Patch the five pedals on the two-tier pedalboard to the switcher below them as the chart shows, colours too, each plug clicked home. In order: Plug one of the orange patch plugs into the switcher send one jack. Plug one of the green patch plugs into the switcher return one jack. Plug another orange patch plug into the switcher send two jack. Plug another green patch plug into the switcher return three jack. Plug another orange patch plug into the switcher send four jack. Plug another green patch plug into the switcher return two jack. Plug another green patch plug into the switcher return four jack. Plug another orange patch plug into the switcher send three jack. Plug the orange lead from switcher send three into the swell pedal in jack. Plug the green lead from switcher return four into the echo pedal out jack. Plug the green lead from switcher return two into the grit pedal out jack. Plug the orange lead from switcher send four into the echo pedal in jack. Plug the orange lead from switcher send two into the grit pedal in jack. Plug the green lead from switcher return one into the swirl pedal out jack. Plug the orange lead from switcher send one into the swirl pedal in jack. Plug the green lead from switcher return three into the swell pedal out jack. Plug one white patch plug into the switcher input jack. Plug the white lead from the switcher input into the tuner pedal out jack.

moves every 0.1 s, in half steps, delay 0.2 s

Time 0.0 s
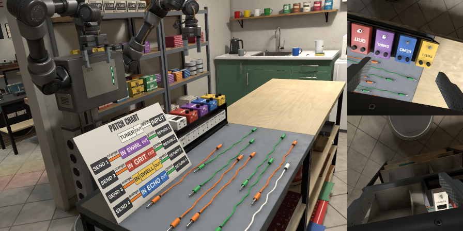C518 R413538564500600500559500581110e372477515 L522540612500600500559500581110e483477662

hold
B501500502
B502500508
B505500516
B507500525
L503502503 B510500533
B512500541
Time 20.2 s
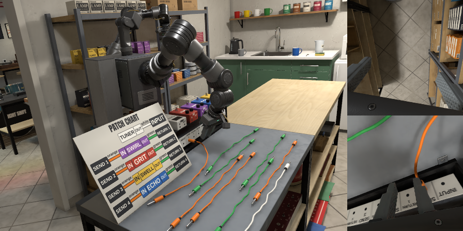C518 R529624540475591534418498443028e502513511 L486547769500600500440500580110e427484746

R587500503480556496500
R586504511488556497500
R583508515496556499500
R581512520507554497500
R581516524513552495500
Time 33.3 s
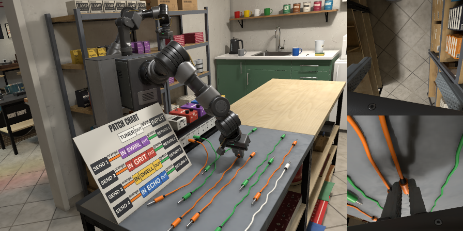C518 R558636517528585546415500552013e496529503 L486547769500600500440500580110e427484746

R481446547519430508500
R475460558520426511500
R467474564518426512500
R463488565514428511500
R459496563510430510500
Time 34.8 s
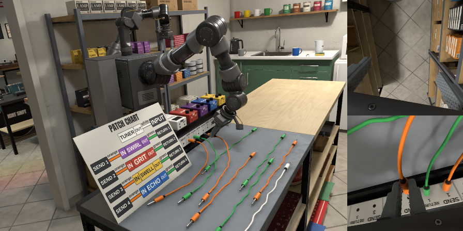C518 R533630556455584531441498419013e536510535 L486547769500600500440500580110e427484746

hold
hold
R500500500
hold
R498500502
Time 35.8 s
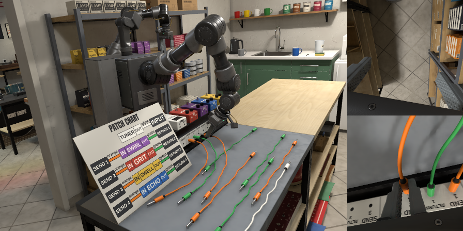C518 R529632559458585531440499420013e535510534 L486547769500600500440500580110e427484746

R473498521
R470500524
R465500527
R468498525
R468498525
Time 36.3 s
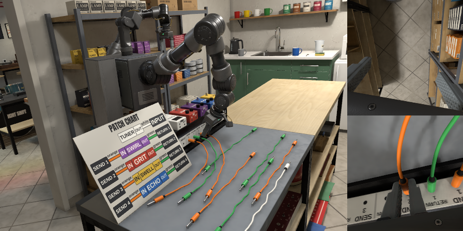C518 R526632562459586530440499420013e534509534 L486547768500600500440500580110e427484746

R475498519
R485500511
R492500506
R500498500
R502498498
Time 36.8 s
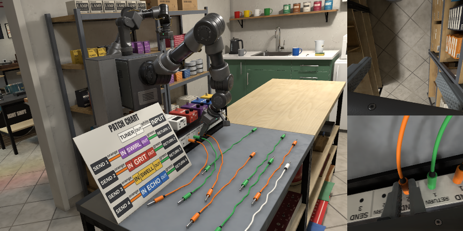C518 R523632564459586530440500420013e533509534 L486547768500600500440500580110e427484746

hold
hold
hold
R502498498500500502515
hold
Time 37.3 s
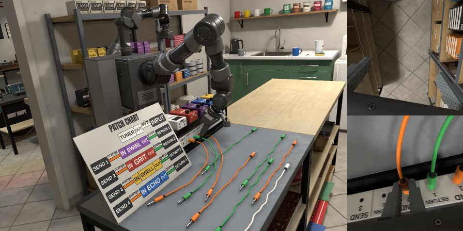C518 R523632564458585531440500420013e534510533 L486547769500600500440500580110e427484746

hold
hold
R500500500
hold
hold
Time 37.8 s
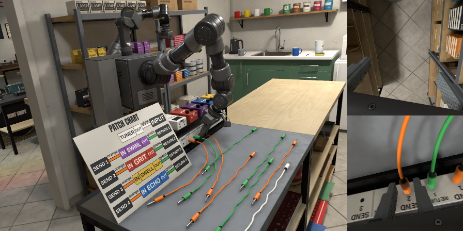C518 R524631564457585531440499420028e534510534 L486547769500600500440500580110e427484746

hold
R510492492
R526482485500502498500
R549472482499514496500
R567468484498530491500e471472500
R582472492493546486500
R588478501488556481500
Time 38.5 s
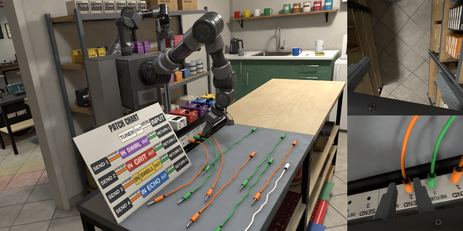C518 R531627561461586533435500424028e530505534 L486547769500600500440500580110e427484746

R591484513483562478500
R592490519480564479500
R590496527481564483500
R588502530482562488500
R584506535489560493500e533512516
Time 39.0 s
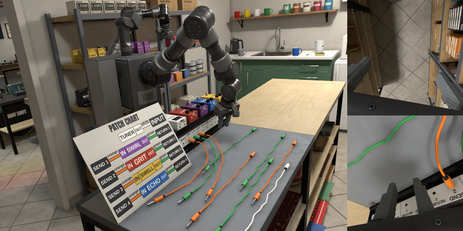C518 R553623563494594533407506465028e525502532 L486547769500600500440500580110e427484746

R579510540497558497500e540522515
R576514546506556499500e538534503
R573516549516554502500e535546491
R569520550522550501500
R568524552527550498500
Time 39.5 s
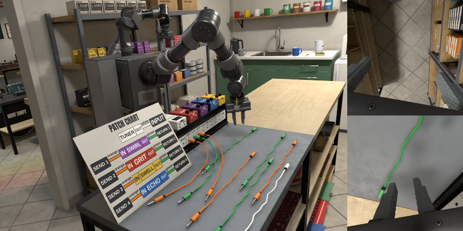C518 R574625574512595528401508515028e534509534 L486547769500600500440500580110e427484746

R562530551528548494500
R555532545526548494500
R540530532520544494500
R523522517513534495500
R508512508507520495500
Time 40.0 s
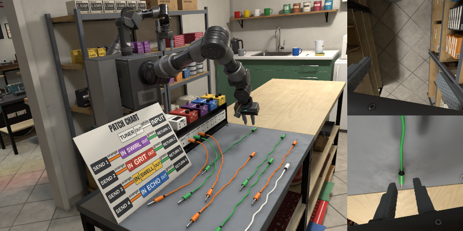C518 R590632587529587540417501556028e539528527 L486547769500600500440500580110e427484746

hold
R500500502
hold
hold
R508520508500502500500e512522503
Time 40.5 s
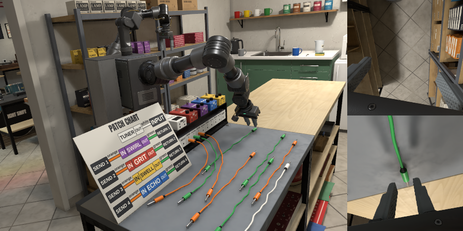C518 R591634589535585540425500566028e539531525 L486547769500600500440500580110e427484746

R517540516
R517546516500502502500
R514534511
R506518508
R501508504
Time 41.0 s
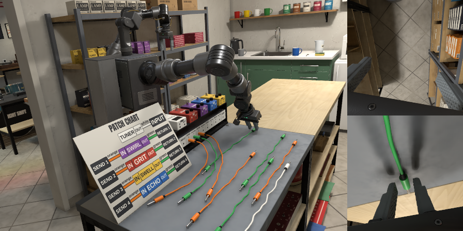C518 R595642591535585539426500567028e543542525 L486547769500600500440500580110e427484746

hold
hold
hold
hold
R500500500500500500472
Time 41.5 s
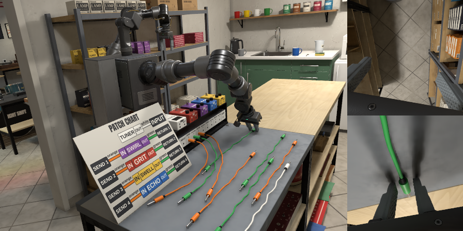C518 R595643592535585539426500567028e543544525 L486547769500600500440500580110e427484746

hold
hold
hold
hold
hold
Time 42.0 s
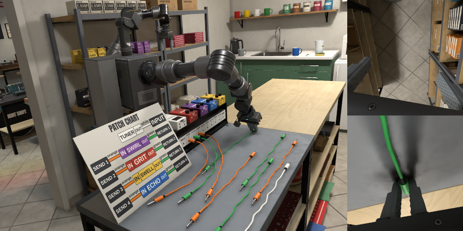C518 R595643592535585539426500567013e543544525 L486547769500600500440500580110e427484746

R500494500
R500482500
R496468499500492500500
R491454494500480500500
R484446488500466500500
R478446481500454500500e480430508
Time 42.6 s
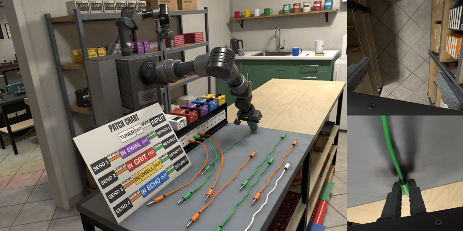C518 R594639592534585540423500564013e542537526 L486547769500600500440500580110e427484746

R471454475500444500500e480436508
R464462469502442500500e482448508
R458472466502442500500
R453478465500442500500
R446486465500442502500
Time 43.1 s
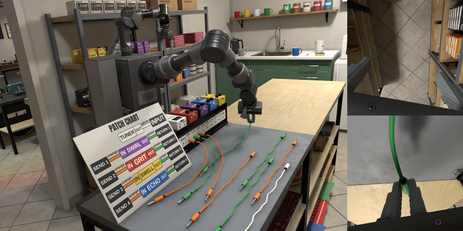C518 R587627586514585551403500526013e537523527 L486547769500600500440500580110e427484746

R441492470500444502500
R440500476500444500500
R437506482500442500500
R435510489500442502500
R434514500500442502500e533482546
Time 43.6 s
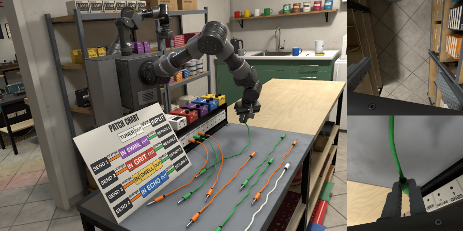C518 R572625577485585551404501471013e537516532 L486547769500600500440500580110e427484746

R438516511500442500500e539484556
R442518520500442500500
R447518525500448500500
R455516529500456500500
R465514527500470500500
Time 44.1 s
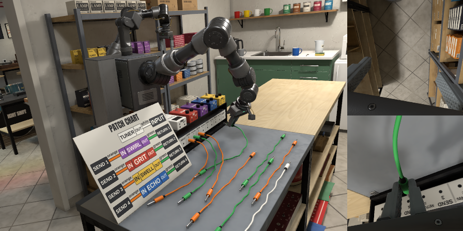C518 R558629579464585539427500431013e546513545 L486547769500600500440500580110e427484746

R477508521
R487504513
hold
hold
hold
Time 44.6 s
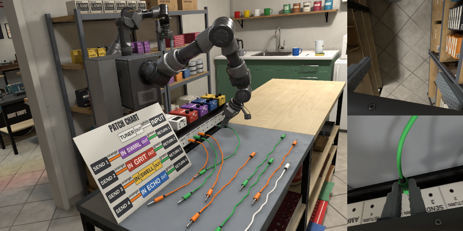C518 R551632584457585532440500420013e549514550 L486547769500600500440500580110e427484746

hold
R495498505498498498500
R490498510
R487498513
R485498513
R480498516
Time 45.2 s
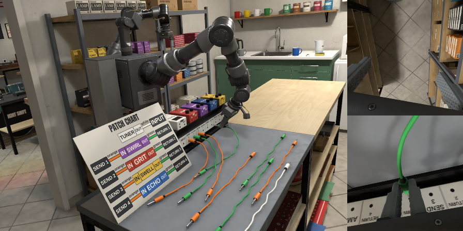C518 R550631586458585531441500419013e549513551 L486547769500600500440500580110e427484746

R473498521
R470500524e502494509
R467500527
R470500524
R475498521
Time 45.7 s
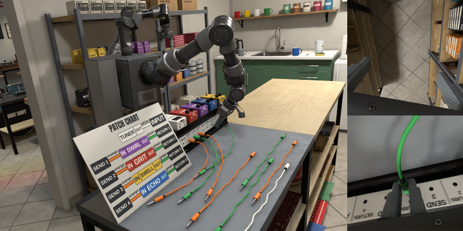C518 R544631590459586530441500419013e549511552 L486547768500600500440500580110e427484746

hold
R488498509
R495498505
R502498498
R505498497
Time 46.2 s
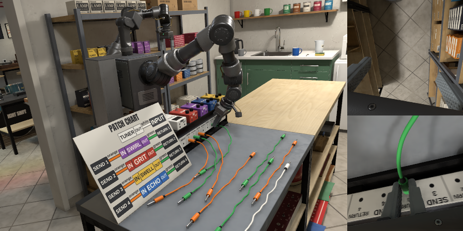C518 R543631591459586530441500419013e549511552 L486547768500600500440500580110e427484746

hold
hold
hold
R504498499500500500515
hold
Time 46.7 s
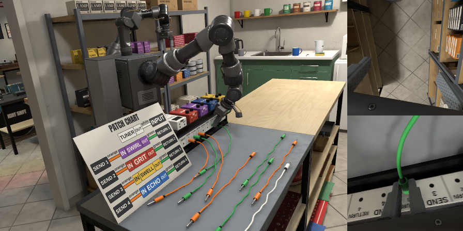C518 R543632591458585531441500419013e549512552 L486547769500600500440500580110e427484746

hold
hold
hold
hold
hold
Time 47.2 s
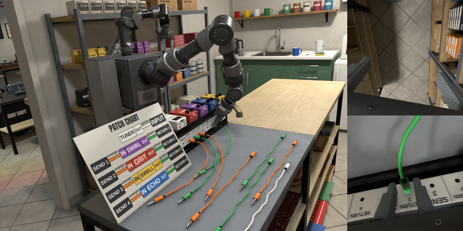C518 R543631590458585531441500419028e549512552 L486547769500600500440500580110e427484746

hold
R513490489
R527478473500504500500
R540468450500516498500
R548466431500532498500e452480450
R550470417501550496500e438486431
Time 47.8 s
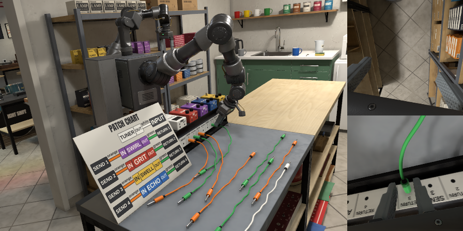C518 R548628585460586532437500422028e546509548 L486547769500600500440500580110e427484746

R545478408501562494500e427494422
R540486404502568492500e424500421
R537492402502568492500e426504430
R531496400499566494500e434506440
R525502397499564496500e440512447
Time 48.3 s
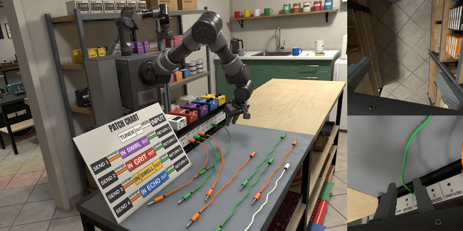C518 R560622563486586549407505464028e528508530 L486547769500600500440500580110e427484746

R524508395500562500500e449518454
R520514394502558502500e458526458
R518520395501556504500
R515526397503554505500
R513534405505554505500
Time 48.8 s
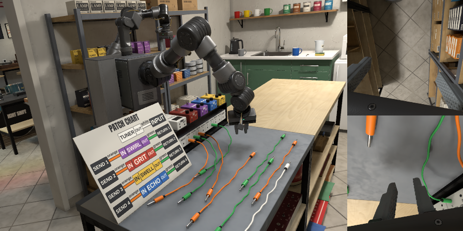C518 R567625533515586549403504522028e516513517 L486547769500600500440500580110e427484746

R513538417505552503500
R512538447503544503500
R512532474502536502500
R508520494500520500500
R502506500500508500500
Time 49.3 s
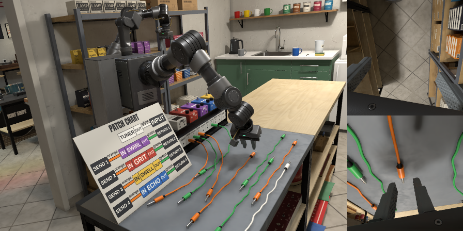C518 R570634518529585544417500555028e511524509 L486547768500600500440500580110e427484746

hold
hold
hold
R506520508500502498500
R513540513498504498500
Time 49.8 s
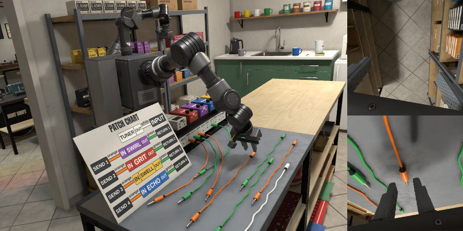C518 R571635518531585543419500559028e511525509 L486547769500600500440500580110e427484746

R514544518
R511534513
R506520508
R501508504
R500502502
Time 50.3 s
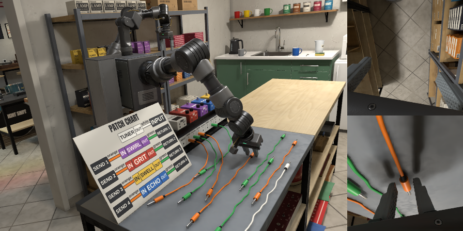C518 R573643521532585542420501560028e514531508 L486547769500600500440500580110e427484746

hold
hold
hold
R500500500500500500472
hold
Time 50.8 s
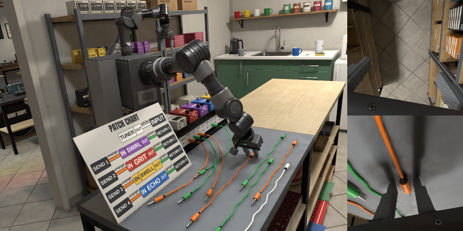C518 R573643522532585542420501560028e515531508 L486547769500600500440500580110e427484746

hold
hold
hold
hold
R500490502
R499474504
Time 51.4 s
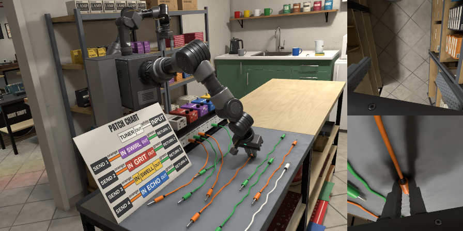C518 R573643522532585542420501560013e515531508 L486547769500600500440500580110e427484746

R500452516502492500500
R502434535502478502500
R503432560503458505500
R501444576505444507500
R501460588505434507500
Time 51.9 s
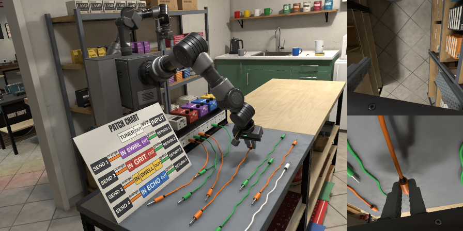C518 R573630531522585548410499543013e514523511 L486547769500600500440500580110e427484746

R498472592504430509500
R495482595504428509500e579486557
R492490597502430509500
R489496596501434506500
R487500593499438504500
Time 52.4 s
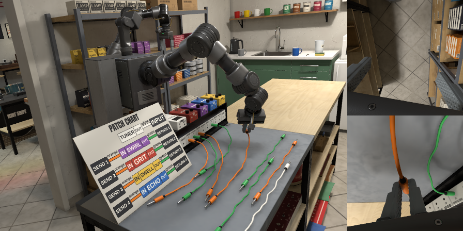C518 R572625551487584553401492489013e530518524 L486547769500600500440500580110e427484746

R484504591500440500500
R479510592503440497500
R476512587504444493500
R472516588506446491500e547488580
R467516583506452491500e540490575
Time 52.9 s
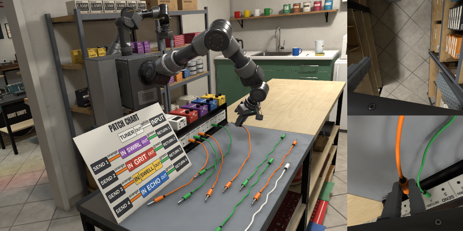C518 R566627577461584538423493436013e546515543 L486547769500600500440500580110e427484746

R462518578506460493500
R465516562506474493500
R474512543505490495500
R485506523
hold
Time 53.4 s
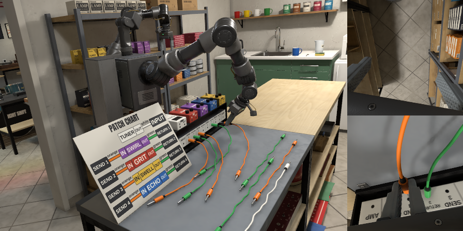C518 R558631592457585531441500419013e553515556 L486547769500600500440500580110e427484746

hold
hold
hold
R494500507
R487502511500502500500
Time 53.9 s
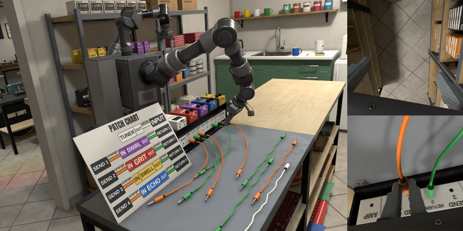C518 R558631593457585532441500419013e553515556 L486547769500600500440500580110e427484746

R485502513
R482500514
R480498518
R472498522
R470498526
